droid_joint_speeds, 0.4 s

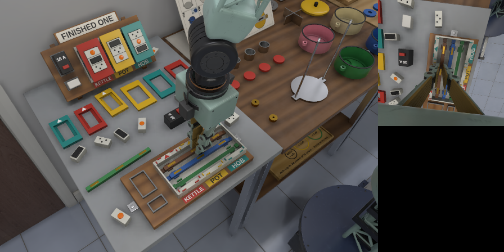R joints 43 42 119 -10 16 -33, 515 -469 53, 0 -6 -100, 0 100 -6, 10. Torso joints 146. Base. Camera 829 -112 747, -38 -48 -79, -80 61 1

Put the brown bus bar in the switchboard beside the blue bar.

[0.00, 0.00, 0.00, 0.00, 0.00, 0.00, 0.86, 0.000, 0.000, 0.000, 0.000]
